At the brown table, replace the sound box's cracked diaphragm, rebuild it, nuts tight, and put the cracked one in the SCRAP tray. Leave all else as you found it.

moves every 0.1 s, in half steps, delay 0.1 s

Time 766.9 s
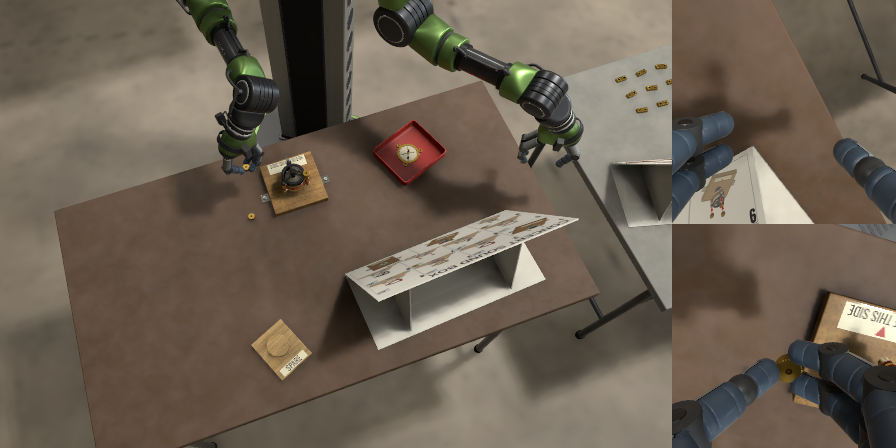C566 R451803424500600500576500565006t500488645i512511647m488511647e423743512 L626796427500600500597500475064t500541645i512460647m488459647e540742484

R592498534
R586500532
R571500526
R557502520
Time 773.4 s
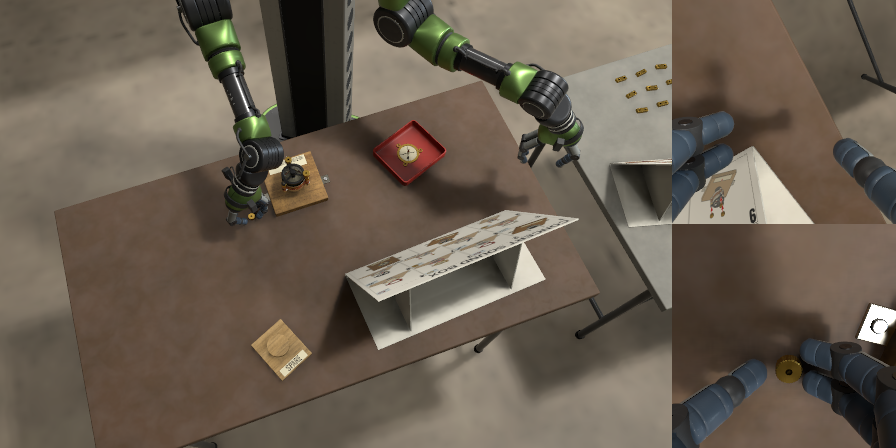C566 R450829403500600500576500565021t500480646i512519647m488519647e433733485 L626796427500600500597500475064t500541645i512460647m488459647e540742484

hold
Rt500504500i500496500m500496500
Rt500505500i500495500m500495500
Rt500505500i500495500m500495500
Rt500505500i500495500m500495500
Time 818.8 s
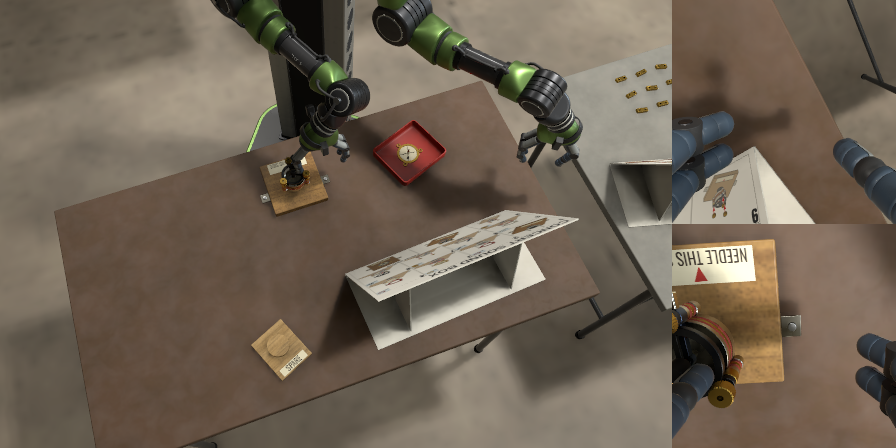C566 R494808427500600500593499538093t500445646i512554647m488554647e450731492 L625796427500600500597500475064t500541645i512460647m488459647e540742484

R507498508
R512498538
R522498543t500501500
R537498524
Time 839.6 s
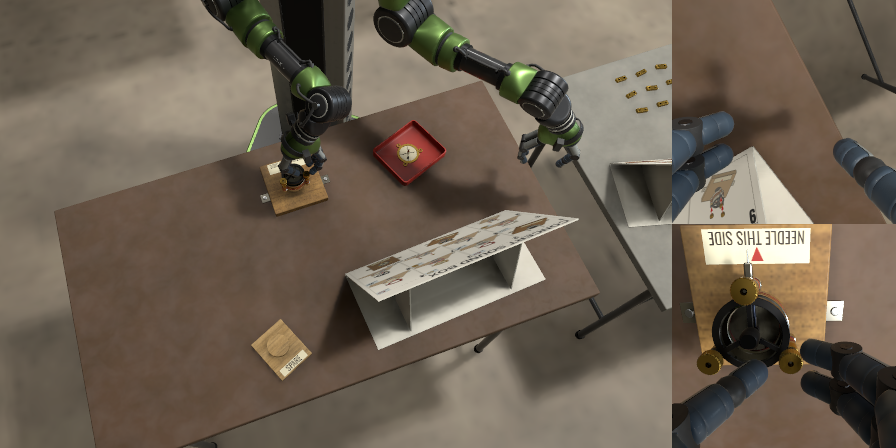C566 R484804423500600500589500545020t500481645i512519647m488518647e443735495 L626797427500600500597500475064t500541645i512460647m488459647e540742484

R484498516498456501500
R484500516500456500500
R486500515499456498500
R485500513499456498500
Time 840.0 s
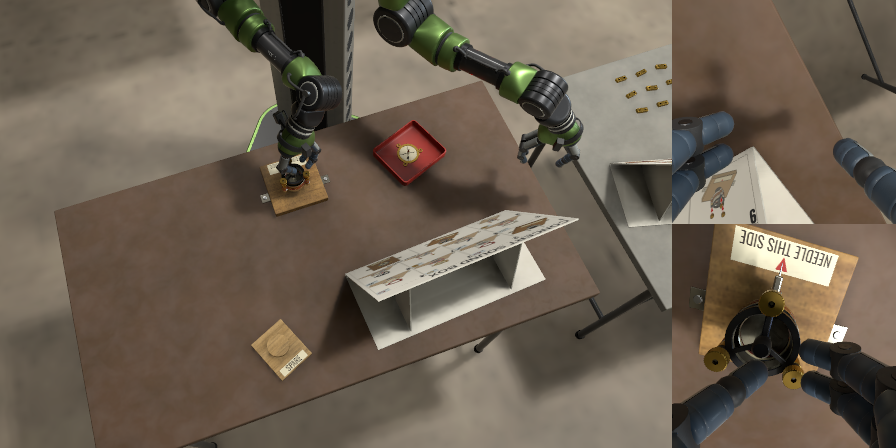C566 R481804425500600500574500567020t500481645i512518647m488518647e437739501 L625797427500600500597500475064t500541645i512460647m488459647e540742484

R485498513499456498500
R483498514500456500500
R483498514498456501500
R483500514498456501500
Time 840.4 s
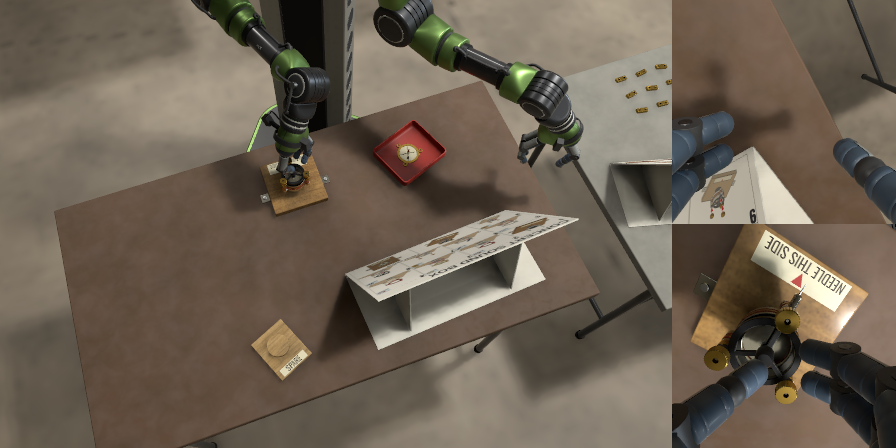C566 R479804427500600500553500585020t500481645i512518647m488518647e432741507 L626797427500600500597500475064t500541645i512460647m488459647e540742484

R486500515500456500500
R484500516500456500500
R485500513499456498500
R485506513499460498500
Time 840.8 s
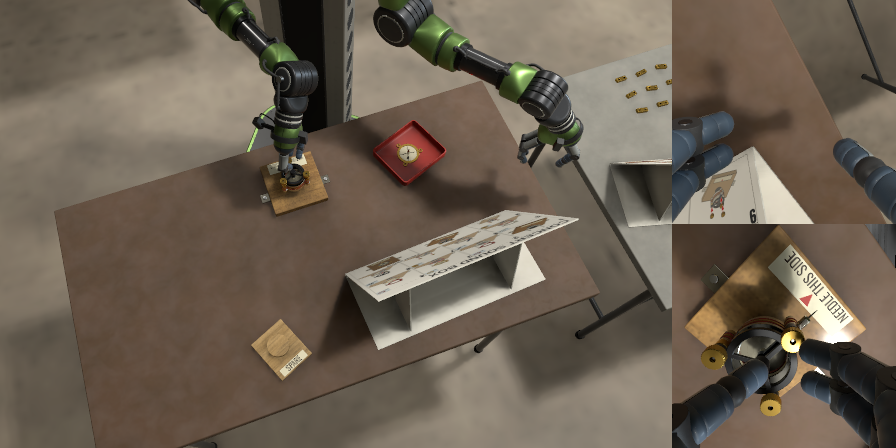C566 R476804430500600500524500597020t500481645i512518647m488518647e425743514 L626797427500600500597500475064t500541645i512460647m488459647e540742484

R487512512499466498500
R492518509500478500500
R495522506
R499516503
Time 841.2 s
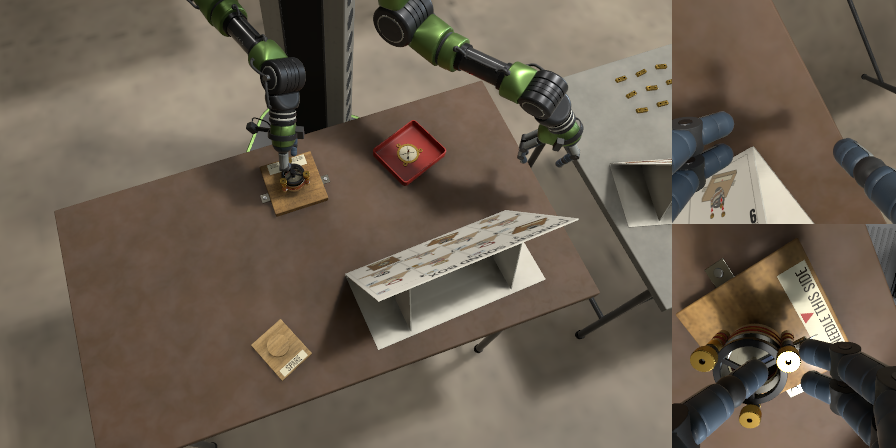C566 R474806431500600500506500600020t500481645i512518647m488518647e423744517 L625797427500600500597500475064t500541645i512460647m488459647e540742484

hold
hold
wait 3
Rt500505500i500495500m500495500
hold
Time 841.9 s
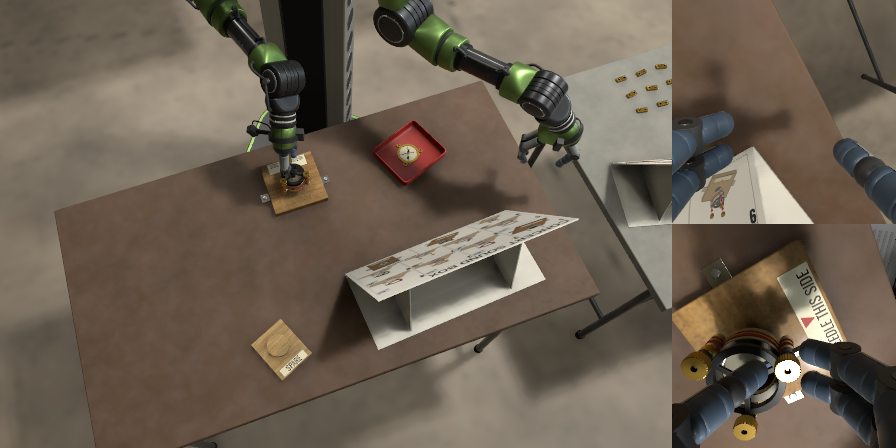C566 R474808431500600500505500600020t500481645i512518647m488518647e423744517 L625797427500600500597500475064t500541645i512460647m488459647e540742484

Rt500505500i500495500m500495500
Rt500505500i500494500m500494500
Rt500505500i500495500m500494500
Rt500501499i500499499m500498499
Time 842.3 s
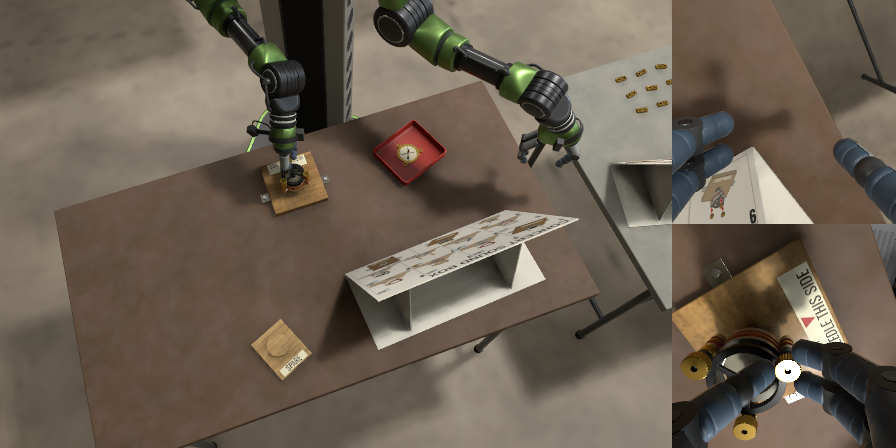C566 R474808431500600500505500600010t500486646i512513647m488513647e423744517 L626797427500600500597500475064t500541645i512460647m488459647e540742484

Rt500504498i500497498m500496498
Rt500509496i500494497m500493497
Rt500510496i500493497m500493497
Rt500507497i500495498m500494497
R499498503499508498500
R496498501499522498500
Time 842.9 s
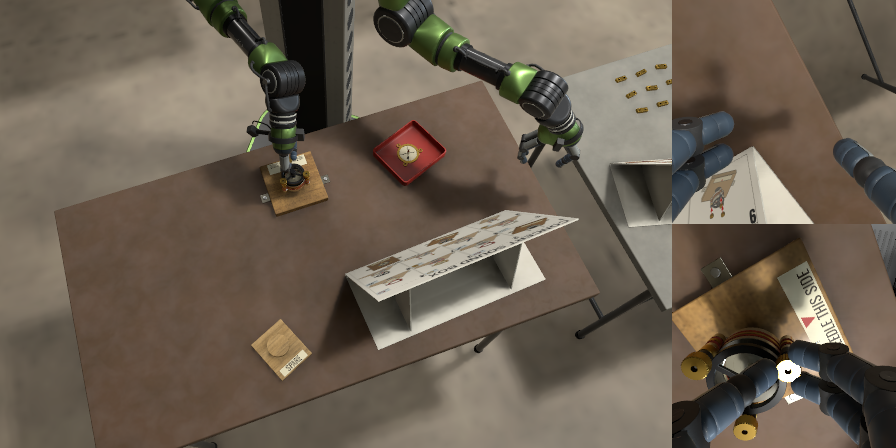C566 R474808431500600500505500600007t500488645i512511646m488511647e423744517 L626797427500600500597500475064t500541645i512460647m488459647e540742484

R496498501500534500500
R496498501498540501500
R499498503498542501500
R499498503500542500500
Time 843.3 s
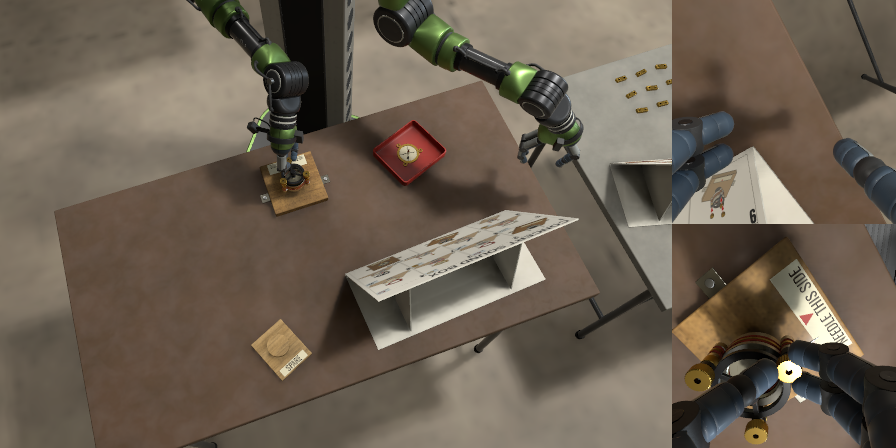C566 R474808431501600500525500597007t500488645i512511646m488512646e424743515 L626797427500600500597500475064t500541645i512460647m488459647e540742484

R499498503500542500500
R499498503500542500500
R499498503500542500500t500507497i500494498m500493498
R499498503500542500500t500508497m500492497
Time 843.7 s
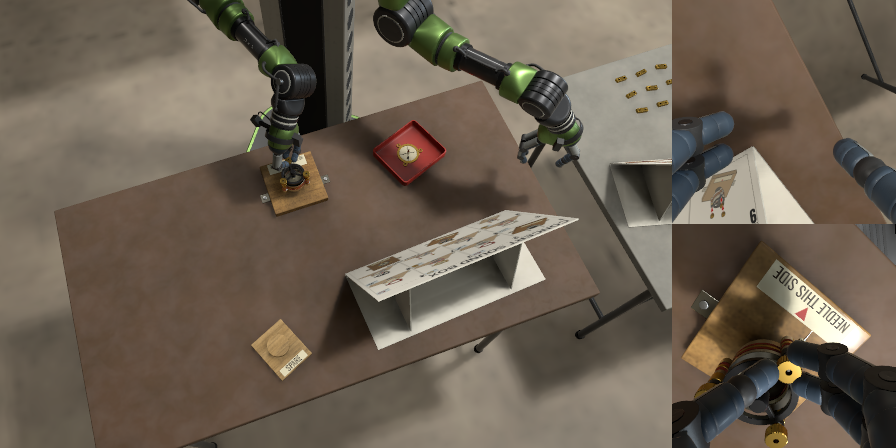C566 R474808431501600500546500589006t500488645i512511646m488512646e426743513 L625797427500600500597500475064t500541645i512460647m488459647e540742484

R499498503500542500500t500509497i500494498
R499498503500542500500m500491497
R499498503502544499500
R499498503500542500500
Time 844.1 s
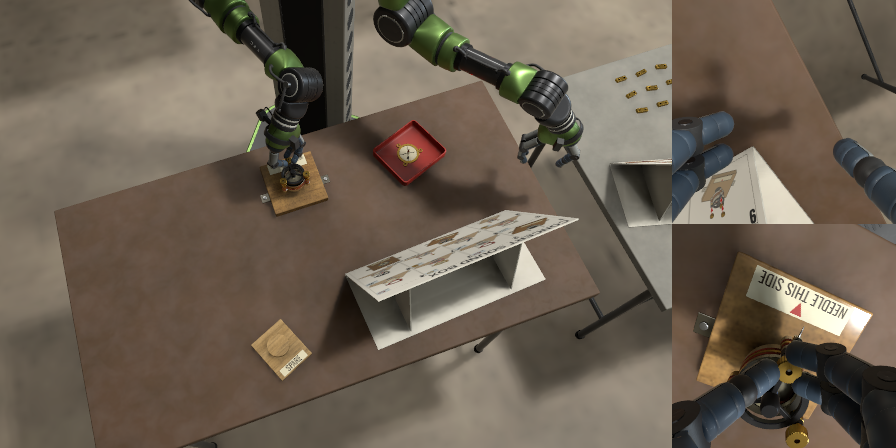C566 R474808431501600499568500574005t500489645i512510646m488512646e429742510 L626797427500600500597500475064t500541645i512460647m488459647e540742484

R499498503501542502500
R501498502501542502500
R499498503502544499500
R499498503500544500500
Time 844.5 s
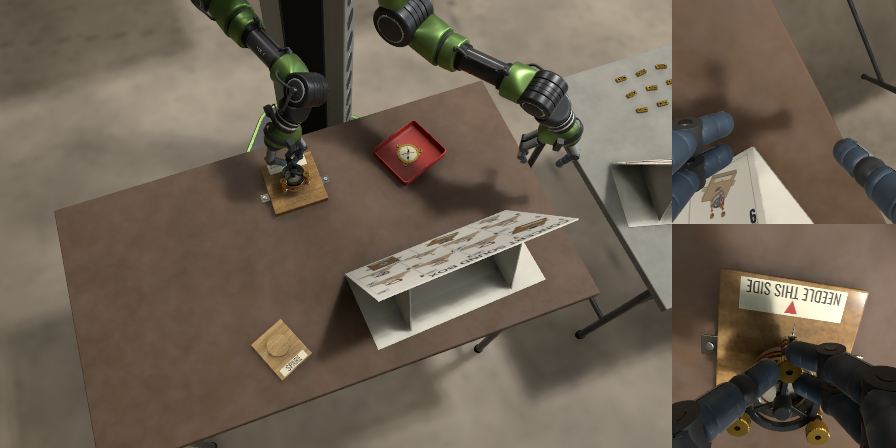C566 R474808431500600500586500551005t500489645i512509646m488512647e433740505 L626797427500600500597500475064t500541645i512460647m488459647e540742484

R499498503500534500500
R501498502500520500500
hold
hold
